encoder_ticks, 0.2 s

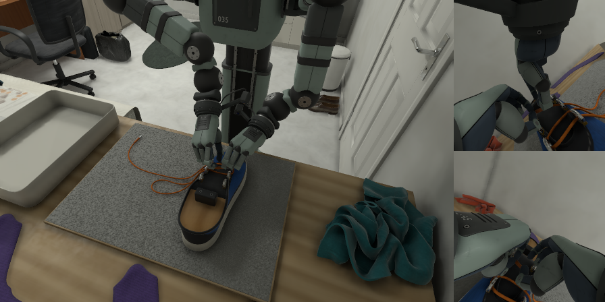R joints 99 4 67 93 47 43 0, 554 92 128, 23 34 -91, 97 -5 23, 7, tips 15 25 91, 15 54 91, 5 37 62, -8 34 55. L joints 115 5 -3 114 -53 59 -45, 557 114 122, 51 -30 -80, -81 13 -57, 0, tips 15 -31 91, 16 -43 92, 6 -37 57, -8 -35 51. Torso joints 742. Base. Camera 939 224 582, -68 -19 -71, -30 95 3
3178,2092,2811,3111,2579,2535,2047,7,15,25,91,15,54,91,5,37,62,-8,34,55,3359,2102,2009,3346,1444,2722,1536,0,15,-31,91,16,-43,92,6,-37,57,-8,-35,51,742,0,0,2048

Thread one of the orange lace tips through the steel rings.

3170,2079,2803,3099,2574,2543,2044,8,15,25,91,14,54,91,5,37,62,-8,34,55,3338,2109,1990,3333,1365,2718,1503,0,15,-34,89,16,-41,90,6,-36,57,-8,-35,51,742,0,0,2048
